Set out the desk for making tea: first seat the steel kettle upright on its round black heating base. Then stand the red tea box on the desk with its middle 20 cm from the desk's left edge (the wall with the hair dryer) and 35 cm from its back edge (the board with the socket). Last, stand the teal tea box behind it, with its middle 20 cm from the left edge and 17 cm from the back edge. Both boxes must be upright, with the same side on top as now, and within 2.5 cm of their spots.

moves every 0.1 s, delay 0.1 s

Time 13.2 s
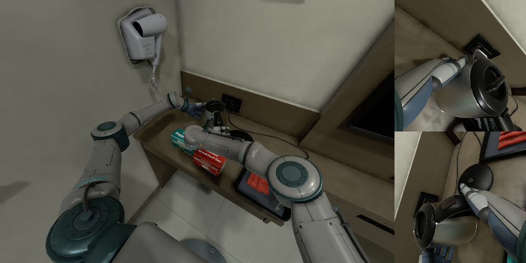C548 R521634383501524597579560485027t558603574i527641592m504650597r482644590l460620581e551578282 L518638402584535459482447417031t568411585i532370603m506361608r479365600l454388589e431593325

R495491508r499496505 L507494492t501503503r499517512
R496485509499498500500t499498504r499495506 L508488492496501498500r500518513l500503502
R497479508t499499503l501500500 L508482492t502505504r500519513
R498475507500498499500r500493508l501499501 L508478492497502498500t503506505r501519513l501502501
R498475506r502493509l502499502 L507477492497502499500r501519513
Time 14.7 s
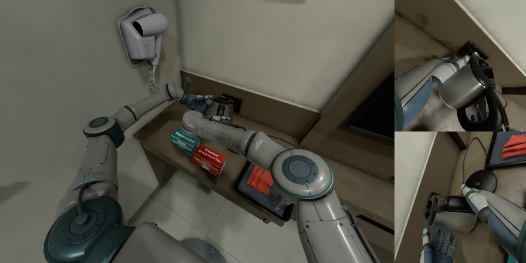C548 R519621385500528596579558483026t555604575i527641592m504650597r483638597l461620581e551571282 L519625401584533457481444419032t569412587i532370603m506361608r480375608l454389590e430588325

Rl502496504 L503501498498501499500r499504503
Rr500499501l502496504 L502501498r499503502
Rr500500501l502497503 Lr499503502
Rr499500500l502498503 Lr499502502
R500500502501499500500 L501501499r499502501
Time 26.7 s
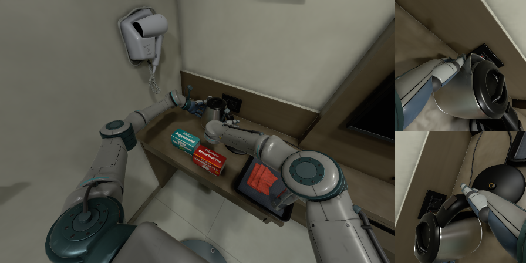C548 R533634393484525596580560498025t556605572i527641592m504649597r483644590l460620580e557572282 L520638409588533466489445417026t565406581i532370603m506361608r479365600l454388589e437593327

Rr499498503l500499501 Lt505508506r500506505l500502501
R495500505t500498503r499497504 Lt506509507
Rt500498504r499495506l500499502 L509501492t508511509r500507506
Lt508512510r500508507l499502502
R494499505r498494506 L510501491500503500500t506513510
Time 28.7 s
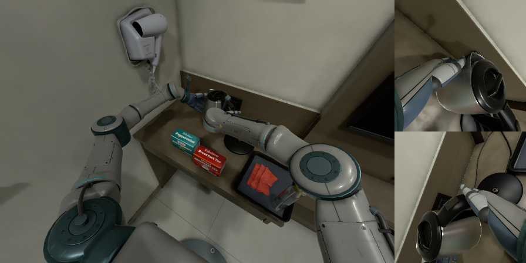C548 R533622393485528595581559495026t556603575i527640592m504650597r481645588l460621580e558565280 L519626409589531466489442419028t561408585i532370603m506360607r481370604l454389590e434588326

R501495495r504488514 L518496481t518524511r497507506
R507494488r504487514l502497503 L525496472t518524510
R513494481l502499501 L531495465t518524510
R516495477t499500501r503487514l501500501 L534496461t518525510r497508506
R517495476503497500500t498500501r504486514e528485487 L534496460
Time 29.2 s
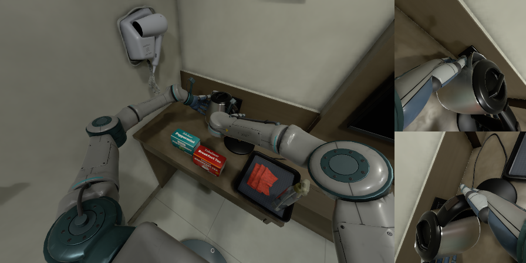C548 R539622385485528595581558495026t556603575i527640593m504650597r482643591l461620581e568557276 L526626401589531467490442419030t564410585i532370603m506360607r480368603l454389590e430587325

R517495476t498500501r504486514e528487486 L534496460t518525510r496509505
R517495477r504486515l501498503 L534496460502504499500t518525510
R517495477t498500502l500498503 L533496460t517525510m499501501
R516495477r504486515l500498502 L533496459
R516495477r504486514l500496504 L533496459
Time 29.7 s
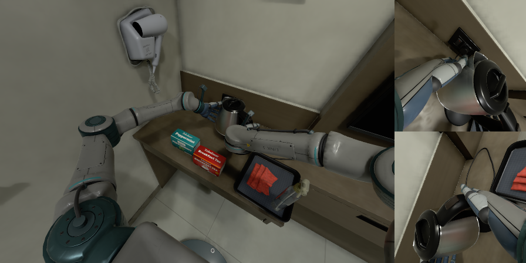C548 R552622369485527595581558496026t556604574i527640593m504650597r481642592l461619582e582549267 L538626386589531467490443419032t567412585i532370603m506360607r479368602l454389590e427585324

R516494478503497501500t498500502r505485515 L533496459502505500500m500502502
R514495481t499499502r506485515 L530496462r497510507
R509494487t500499501r506487513l501500500 L526497468t515523509
R502494496t498500502r507486513l500501499 L519497476r497510508
R496494503t496500502l500501499 L513497483t515522509
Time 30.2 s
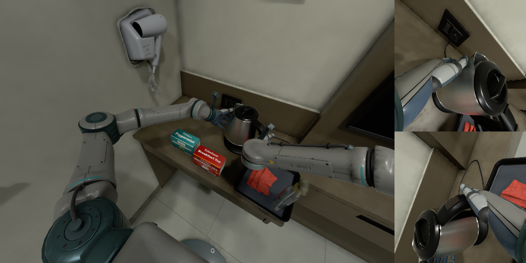C548 R562622356485527595581559496026t557604574i527640593m504650597r481642592l461619583e591546259 L549626373588533467490443418032t568412585i532370603m506360608r479368602l454389590e429583325

Rl500500499 Lt514521509m499502502
Rr505486514l500500499 Lt516524509m499503502r497511508
Rr505485515 L509496487t515523510
R493494506t497500502 L508496486501504499500r497511508
R491493505501497501500r505485515l500501500 L507496485500504499500t511518510
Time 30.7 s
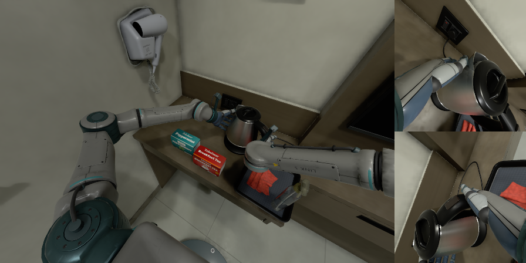C548 R563622355485527595581559496025t555604574i527640593m504650597r482642592l461620581e591546259 L549626373588533467490443418032t567412585i532370603m505361608r479368603l454389590e429583325

R490493504500497502500 L506496484499504500500t514521509
R490493504500497502500r505484516 L506495484t513520509m500502502
R491495505t498499502 L507498485500504500500t513519509r497512508
R492499506r505483516 L509501487t512518509
R493504507r505484516 L509506488t508513509r498512508
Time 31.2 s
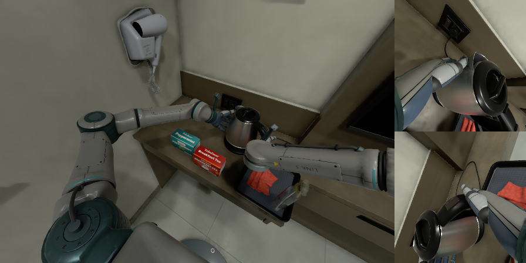C548 R562623354485529594580560494025t554604574i527640593m504650597r482643591l461620581e591545259 L548627371588533466492441420032t566412585i532370603m505361608r478368603l454389590e428583325

R493508507502497500500t498500502r505483516 L509510488t511516509m501503502
R493510507t499500502r505483516 L509513487t507512509
R493510507 L509512488t509514509
R493508507t499499502 L509510488t508513509r500512508
R493505507t499499501r506483516 L509507488t506512509
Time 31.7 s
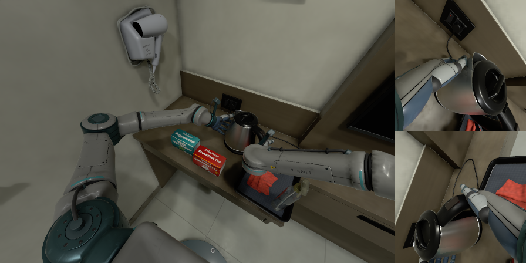C548 R562630354485530594580560494026t557604574i527640593m504650597r482642592l461620581e591549261 L548633371588533466491441420031t566411586i532370603m506361608r477368602l454389590e429585325

R492503507 L509507488t504510508r500512509
Rt496500502 Lm500502502r500511508
Rt493501503 Lt502509508r500511508
R493499509t492502503r501485513 Lt501507507m500501501
Rr501486513 Lt500507507
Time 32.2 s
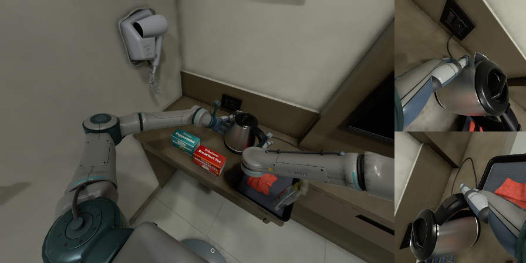C548 R562631355485530594580560494027t558603574i527640593m504650597r485640594l461620581e591550263 L548634372588534467492443418031t568412586i532370603m506362609r479370604l454389590e430585326

R494499507t495501503r501486513 L507505491t500506507m499501501
R496500503r501487512 L504505496t499506507r500510507
R499500499 L501505501t500506507m499500501
R501499496t494501502r501489510 L498504505t498504505m500499499
R502495491r500489509 L493498506t499502504m500499499r499505504
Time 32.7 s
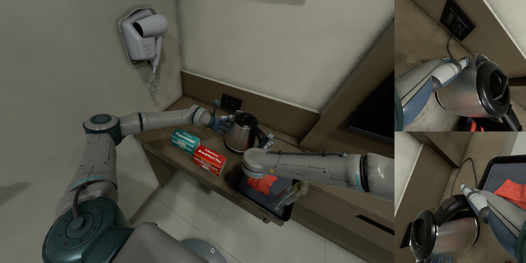C548 R562631353484529594580560495026t555603576i527640593m504650597r484635599l461620581e592549261 L548635373587534465490442419035t568416591i532370603m505362609r479375607l454389590e430586326

R501487485t500501499r500494505 L488489506t500498499m500499499r499502501
R493476481500499501500t502500498 L481479502500502500500t502495495r499498498
R482466480499498501500t503500498r499503498 L476472496502502503500t502495494r500493494
R473468483496494502500t498501499r499505496 L479477494504503507500r500492494
R469478488492489503500t499501499r499507494 L486488497507505512500t501499498
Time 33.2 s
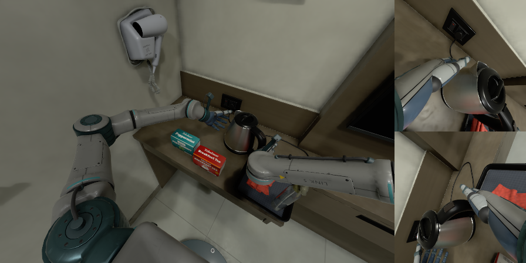C548 R558620344480529594579561497026t556604575i527640593m504650597r484630604l461620581e594540253 L539626374585537463489443418033t569413588i532370603m506361608r478374606l454389590e423582323

R469488492489486504500t501500499r499509491 L492497501509507515500
R468491494488485504500 L494500502509507516500r501499499e505493503
R473492494492485502500r499505494e500496495 L492502502509507515500t499500500e505494503
R483493494497484499500e506498490 L490503501509507515500t499500500
R493495496501482496500e510501487 L490503501510507516500
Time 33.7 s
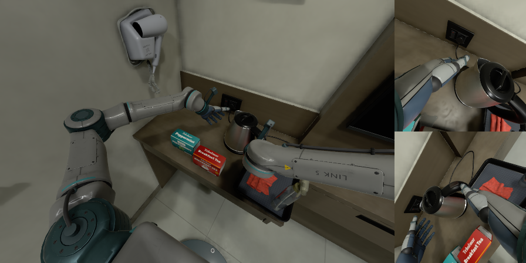C548 R541614339457543579576565506026t556604574i527640593m504650597r482641594l461620581e595537247 L533626374567564462493455411032t569412587i532370603m506361608r479369603l454389590e424577323

R499497498503482495500 L492504501510507516500
R501498499504482494500 L492504501509507516500
R500498498504483494500 L491504501509506516500
R499497498504483494500 L491503500510506515500
R500497498504482495500 L491502498509507515500
